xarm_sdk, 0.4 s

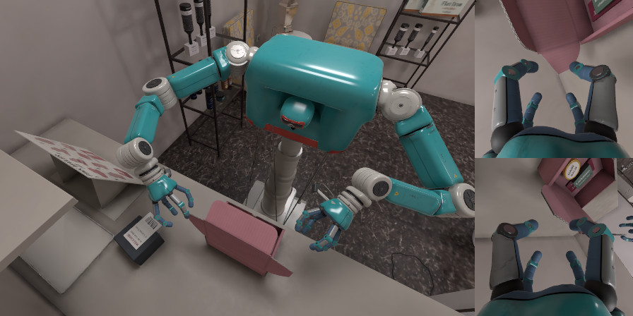R 585 -179 1086, 18 65 -74, 6 74 67, 66, tips 0 -40 123, 39 0 123, 0 40 123, -39 0 123. L 481 178 1103, 75 -39 -53, -65 -32 -69, 65, tips 0 39 123, 39 0 123, 0 -39 124, -39 0 123. Base. Camera 747 93 1696, -55 -28 -79, -47 88 1
right.set_servo_cartesian([585.3, -178.7, 1085.7, 137.7, 5.4, 170.2])
right.set_gripper_position(444)
right.move_thumb(0.0, -39.6, 123.3)
right.move_index(39.3, 0.0, 123.1)
right.move_middle(0.0, 39.7, 123.0)
right.move_ring(-39.5, 0.0, 123.1)
left.set_servo_cartesian([480.9, 177.7, 1103.5, -127.5, -29.7, -96.8])
left.set_gripper_position(440)
left.move_thumb(0.0, 39.5, 123.3)
left.move_index(39.3, 0.0, 123.3)
left.move_middle(0.0, -39.2, 123.5)
left.move_ring(-39.3, 0.0, 123.3)
base.move(0.0, 0.0, 0.0)

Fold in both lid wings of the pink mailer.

right.set_servo_cartesian([585.7, -178.9, 1085.4, 137.7, 5.4, 170.2])
right.set_gripper_position(446)
right.move_thumb(0.0, -39.3, 123.2)
right.move_index(39.5, 0.0, 123.1)
right.move_middle(0.0, 39.8, 123.0)
right.move_ring(-39.4, 0.0, 123.1)
left.set_servo_cartesian([501.9, 193.9, 1101.3, -128.2, -15.2, -127.3])
left.set_gripper_position(442)
left.move_thumb(0.0, 40.1, 123.9)
left.move_index(39.9, 0.0, 123.8)
left.move_middle(0.0, -39.9, 124.0)
left.move_ring(-39.9, 0.0, 123.5)
